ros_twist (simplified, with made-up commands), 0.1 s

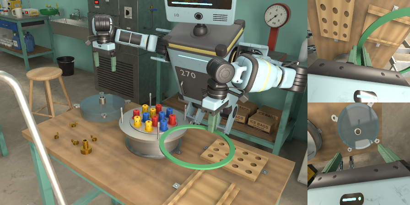R 444 -337 1096, 0 0 -100, 0 -100 0, 110. L 552 317 1041, 1 -1 -100, 100 1 1, 14. Base. Camera 1315 649 1522, -71 -55 -43, -62 79 1

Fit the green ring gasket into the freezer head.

right_twist: {linear: {x: 0.000, y: 0.000, z: 0.000}, angular: {x: 0.00, y: 0.00, z: 0.00}}
right_gripper: {position: 0.110}
left_twist: {linear: {x: -0.105, y: -0.211, z: 0.024}, angular: {x: 0.00, y: 0.00, z: 0.00}}
left_gripper: {position: 0.000}
cmd_vel: {linear: {x: 0.000, y: 0.000}, angular: {z: 0.00}}
